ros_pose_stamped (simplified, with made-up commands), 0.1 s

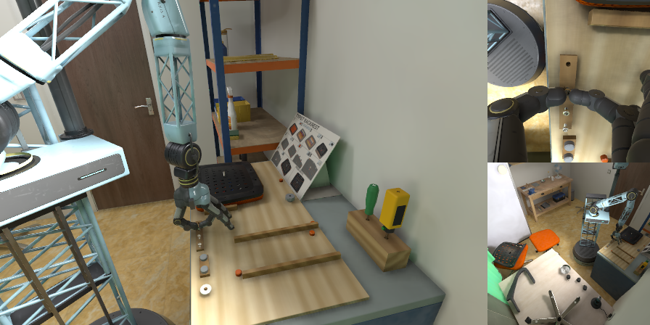R 227 387 33, 3 3 -100, 63 77 4, 3, tips 0 -16 158, 30 108 169, 0 10 160, -30 108 170. Base. Camera 798 -8 588, -60 68 -43, 77 64 -5
pose: {position: {x: 0.2272, y: 0.3871, z: 0.0335}, orientation: {x: 0.335, y: 0.942, z: 0.019, w: 0.008}}
gripper: {position: 0.0026}
thumb: {thumb_x: 0.0000, thumb_y: -0.0155, thumb_z: 0.1585}
index: {index_x: 0.0303, index_y: 0.1079, index_z: 0.1694}
middle: {middle_x: 0.0000, middle_y: 0.0104, middle_z: 0.1602}
ring: {ring_x: -0.0303, ring_y: 0.1076, ring_z: 0.1697}
base: {forward: 0.0000, left: 0.0000, turn_left: 0.000}

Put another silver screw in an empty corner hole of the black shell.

pose: {position: {x: 0.2273, y: 0.3874, z: 0.0373}, orientation: {x: 0.335, y: 0.942, z: 0.019, w: 0.008}}
gripper: {position: 0.0000}
thumb: {thumb_x: 0.0000, thumb_y: -0.0095, thumb_z: 0.1554}
index: {index_x: 0.0303, index_y: 0.0999, index_z: 0.1744}
middle: {middle_x: 0.0000, middle_y: 0.0017, middle_z: 0.1547}
ring: {ring_x: -0.0303, ring_y: 0.0996, ring_z: 0.1747}
